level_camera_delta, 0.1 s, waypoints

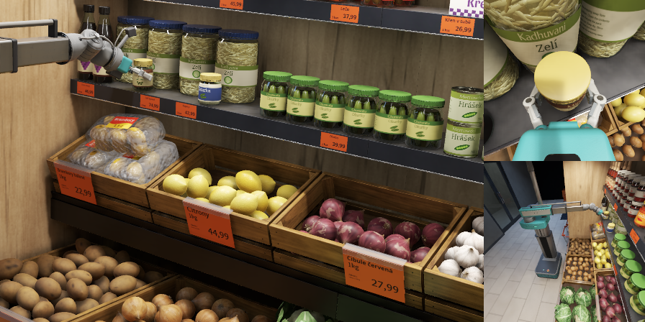R -253 364 2258, 74 45 50, 56 0 -83, 55. Camera 1711, 2 25 97, 100 -6 0

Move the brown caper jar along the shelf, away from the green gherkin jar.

R501502500500500501490
